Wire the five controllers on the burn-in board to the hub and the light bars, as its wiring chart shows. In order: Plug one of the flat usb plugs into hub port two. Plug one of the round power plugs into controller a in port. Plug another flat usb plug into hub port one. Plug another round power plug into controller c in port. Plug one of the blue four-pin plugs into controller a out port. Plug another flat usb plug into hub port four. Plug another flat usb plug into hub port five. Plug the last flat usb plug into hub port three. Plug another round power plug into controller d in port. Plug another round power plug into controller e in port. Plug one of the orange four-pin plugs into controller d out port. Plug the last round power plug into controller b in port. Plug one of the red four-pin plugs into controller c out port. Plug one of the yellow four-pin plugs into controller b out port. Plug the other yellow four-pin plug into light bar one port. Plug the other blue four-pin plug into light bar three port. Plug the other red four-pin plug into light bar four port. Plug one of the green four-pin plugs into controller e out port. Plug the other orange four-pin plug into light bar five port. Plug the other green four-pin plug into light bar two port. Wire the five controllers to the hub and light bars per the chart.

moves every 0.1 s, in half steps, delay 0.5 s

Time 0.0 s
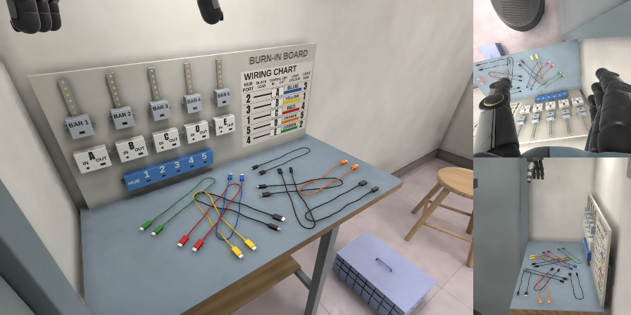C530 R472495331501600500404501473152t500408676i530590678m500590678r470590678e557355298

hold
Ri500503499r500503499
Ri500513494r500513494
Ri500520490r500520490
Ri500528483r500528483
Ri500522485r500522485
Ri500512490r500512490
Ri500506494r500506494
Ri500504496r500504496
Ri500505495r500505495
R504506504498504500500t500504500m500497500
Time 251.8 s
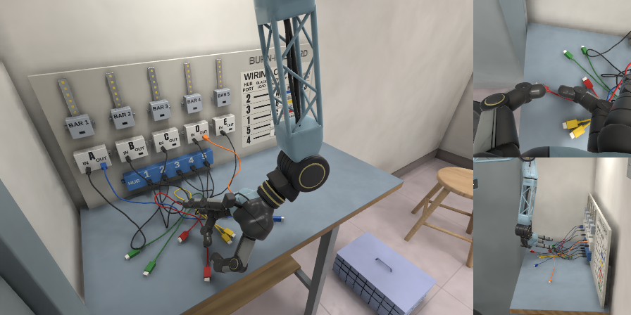C530 R483611340429566474453484587020t500477658i530625657m500521660r470625657e517451350

R492500508498442500500
R494500508498446500500
R494500506498454500500
R494500502498464500500
R496500502498478500500
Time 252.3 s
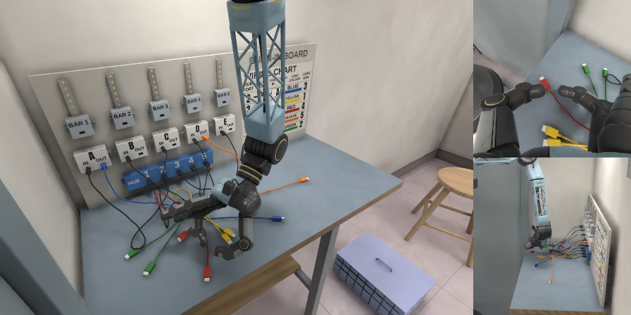C530 R483611342453564439414484549020t500477658i530625657m500521660r470625657e512457346

R500502500500490500500
R500500500500496500500
hold
hold
hold
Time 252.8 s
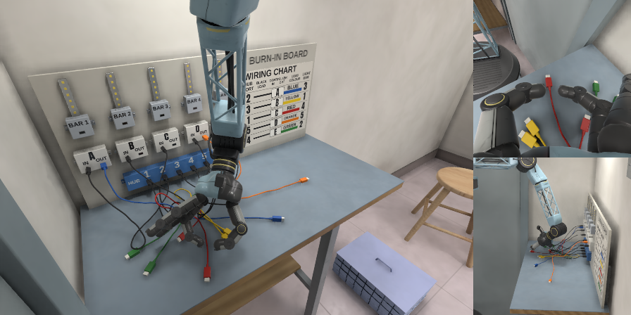C530 R482611343483563425402485510020t500477658i530625657m500521660r470625657e505466339

R498510494
R496520486
R496530480
R494534478500502498500
R496532482
R496524490
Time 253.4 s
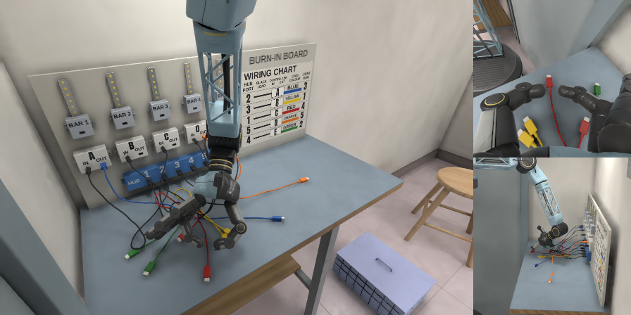C530 R482611343485563424401485507020t500477658i530625657m500521660r470625657e504468338

R500520494
R500516496
R500508498
R500504500
Rr500499501
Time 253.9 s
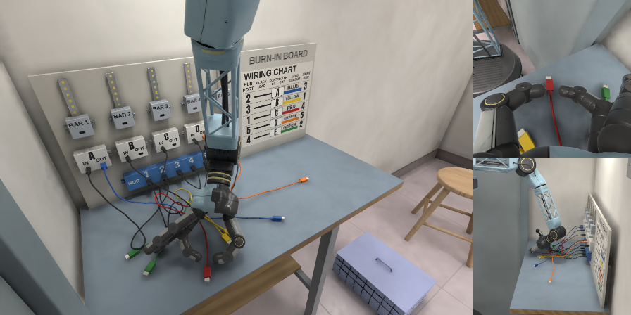C530 R481619338485563424401486507020t500477658i530625657m500521660r470625657e503474336

hold
hold
Rt500503500m500496500
Rt500505500m500495500
Rm500495500
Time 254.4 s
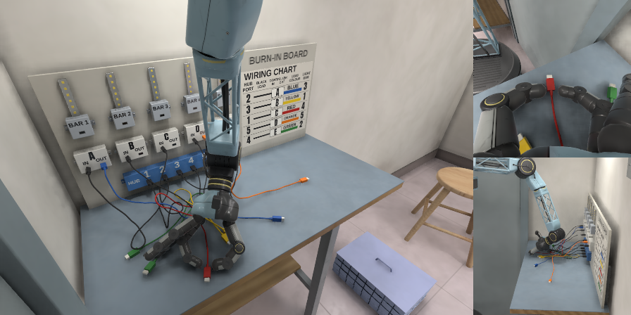C530 R481622338485563424401486508020t500477658i530625657m500521660r470625656e504476336

Rt500504500m500495500
Rt500504500m500495500
Rm500495500
Rt500499500m500499500
Rt500503498i500497502m500494497r500497503
R498500500i500496504r500495504
R500496500i500495504r500494505
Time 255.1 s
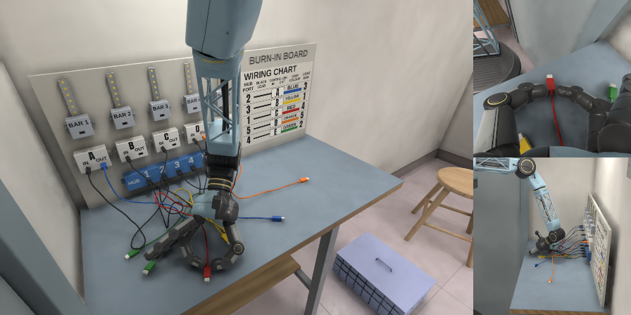C530 R481622338485564424401486507010t500481658i530625657m500515660r470625656e504476336

R500490502i500496504m500494497r500496504
R502482504t500504498m500493497r500495505
R500472504500504500500i500497503r500495504
R500464504500512500500t500505497i500499500m500492496r500498501
R500454502500524500500t500506497i500499501m500491495r500499500
R498444500498536500500i500498501m500490495r500502499
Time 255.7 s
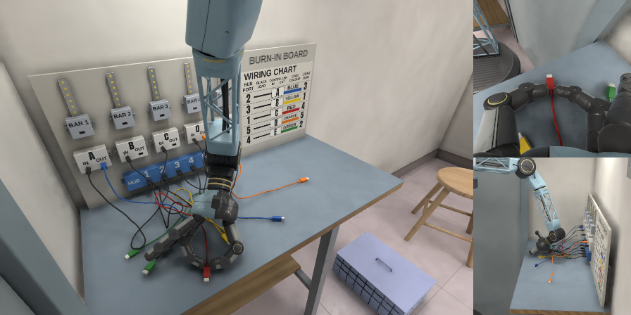C530 R480622338485563424401485508008t500482658i530622659m500513660r470623658e504476336

R498434498498548500500t500507496i500494505r500502498
R496428498500556500500t500508496i500495504m500489494r500501499
R496426498500558500500i500495504m500488493r500499501
R496430502498558500500t500509496i500499501m500487493r500494504
R496436510498560500500t500509495m500486492r500495503
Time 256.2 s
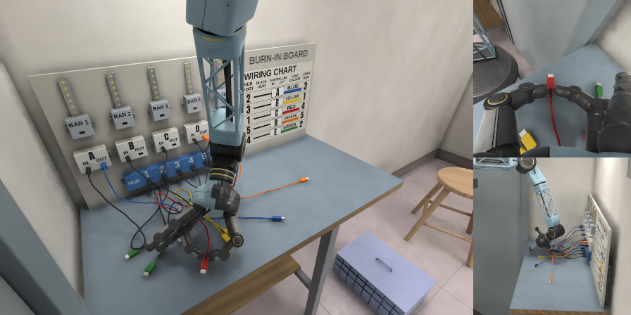C530 R480614339478564426403485517007t500482658i530618663m500512660r470614666e504466337

R498442522500560500500i500500499r500497502
R498448530500560500500t500510494m500485491r500496502
R498454536500558502500m500484490r500495503e526446502
R498458540500558502500t500511494i500504497m500483490r500497502e520450496
R494458540500560500500m500482489r500498501e512454488
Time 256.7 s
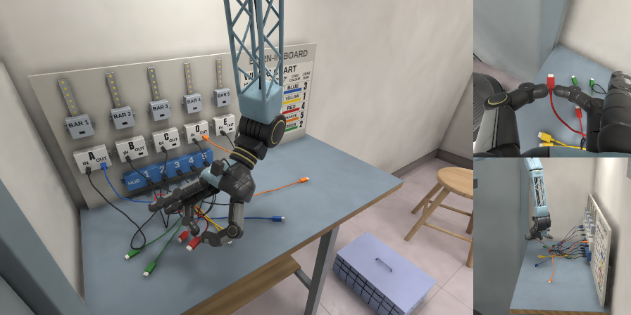C530 R478595339445563446423486562007t500482658i530612667m500512660r470613666e511441342

R494456542500560500500t500512493i500507495e506454480
R494456540500560500500m500481488r500500499e496456470
R492460542500560500500t500513492i500506496r500502499e488458462
R490462544502560500500m500480487e480462454
R484470552502558500500e476470452
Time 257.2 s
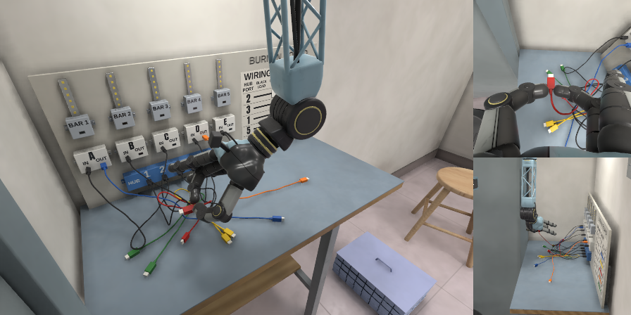C530 R477582348424563483468486594007t500482659i530607671m500512661r470606671e520423344

R478482564500558500500t500514491m500479486r500499500e472482456
R470496576498556500500e468498462
R464510588498552500500t500515491i500499500m500477485r500498501e464514468
R458520596498550500500
R456524602498552500500t500516490i500498501m500476484
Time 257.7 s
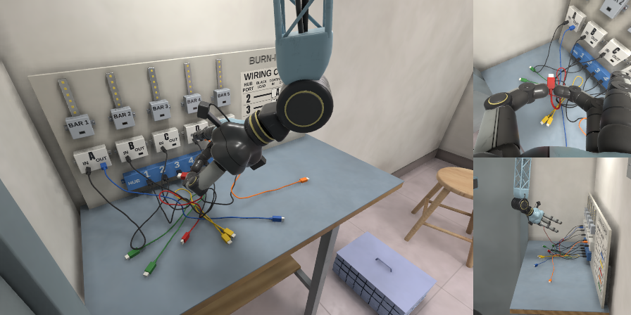C530 R476571360427564525522487597007t500482659i530613667m500512661r470607670e519411336

R456524602498550500500i500494504r500498501
R458526598498548500500t500517489i500492505m500475483e446552462
R460528586498540500500e444558460
R462530572500530500500t500518488i500495503m500474482r500498501e450562466
R470530558500518500500i500496502m500473481e462560480
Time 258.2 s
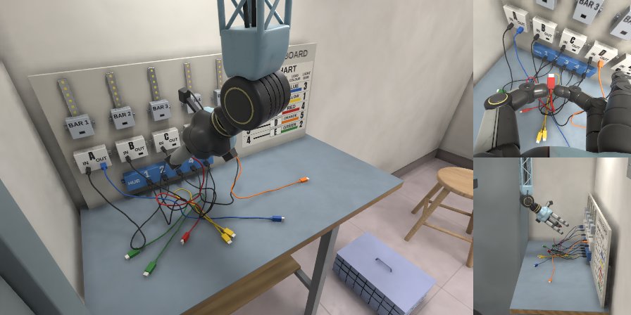C530 R469571382448565555565489575007t500482659i530613666m500512661r470606671e513411328

R476530542502510500500e476552492
R480524528t500519487i500497501m500472480r500498501e486540500
R486518520e490530500
R492510514t500521486i500497501m500470478r500497502
Rt500520487i500496502m500471480r500495503
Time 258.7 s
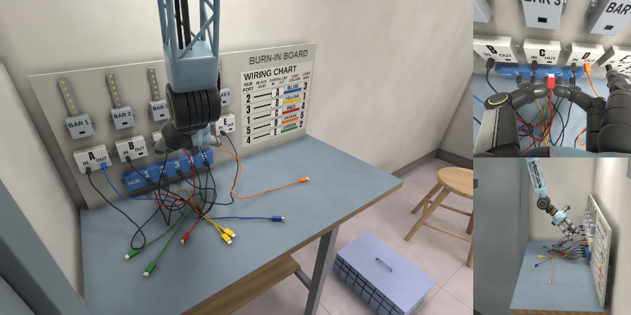C530 R460578405470567568588492547007t500482659i530606671m500512660r470603672e501425322

R498500504t500517490i500495503m500475484r500493503
Rt500519488m500472481
Rt500521485i500497502m500469477r500496502
Rt500523484m500467474
Ri500499500m500466474
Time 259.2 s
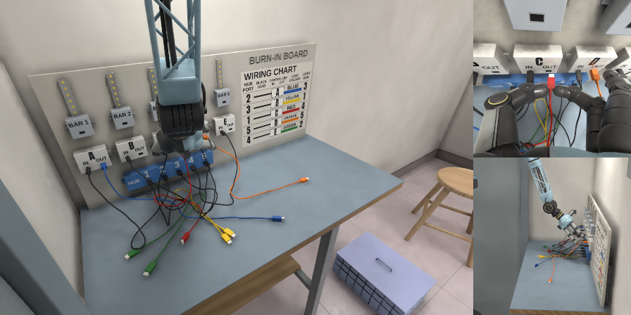C530 R455584414475566571591491541007t500482659i530600673m500512660r470602673e498434321

Rt500524483m500465473
R500500500498498502500m500465472
R500500500496494506500
R500500500496492508500
R500498502496492510500
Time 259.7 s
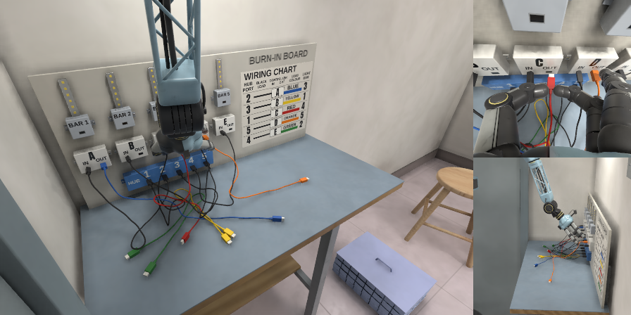C530 R455584414475566571591492541007t500482659i530595676m500512661r470597675e498434322

R496498502496494508500t500524483i500499501m500466474r500498501
R496498504
R496500506498498502500t500525482m500465472
R496500506t500523484m500467475
R496500508500500498500t500525482m500464472
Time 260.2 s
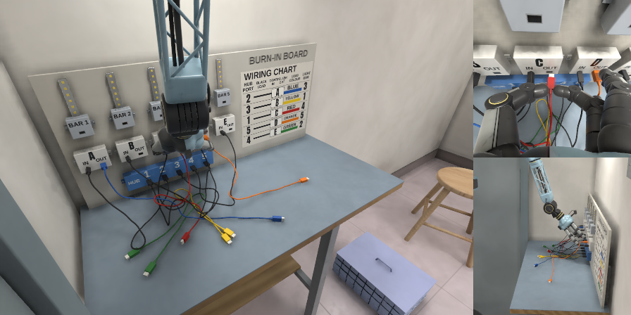C530 R455585414471566569590495543006t500482660i530595676m500512661r470596676e501433327

R496500508502504496500
R494500508504506496500i500500499r500499500
hold
hold
hold
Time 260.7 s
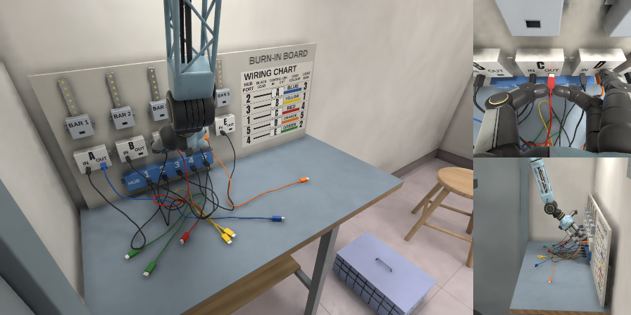C530 R454584415466567566589500545006t500482660i530594677m500512661r470595676e505432332

hold
hold
hold
hold
hold
